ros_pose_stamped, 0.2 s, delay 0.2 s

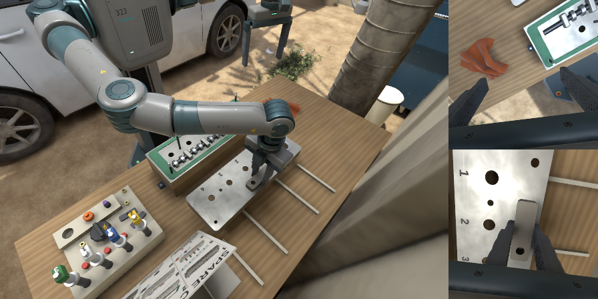R 758 -25 889, 1 0 -100, 100 0 1, 32. L 503 248 1087, 0 0 -100, -38 -92 0, 128. Base. Camera 918 -356 1482, -43 43 -79, 70 72 1
right_pose: {position: {x: 0.7581, y: -0.0250, z: 0.8890}, orientation: {x: 0.707, y: 0.707, z: 0.003, w: 0.005}}
right_gripper: {position: 0.0318}
left_pose: {position: {x: 0.5025, y: 0.2475, z: 1.0875}, orientation: {x: -0.981, y: 0.194, z: 0.001, w: 0.001}}
left_gripper: {position: 0.1276}
base: {forward: 0.0000, left: 0.0000, turn_left: 0.000}

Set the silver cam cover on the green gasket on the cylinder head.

right_pose: {position: {x: 0.7406, y: -0.0238, z: 0.9864}, orientation: {x: 0.708, y: 0.707, z: -0.001, w: -0.001}}
right_gripper: {position: 0.0217}
left_pose: {position: {x: 0.5009, y: 0.2480, z: 1.0879}, orientation: {x: -0.981, y: 0.194, z: 0.000, w: 0.000}}
base: {forward: -0.0002, left: 0.0001, turn_left: 0.000}
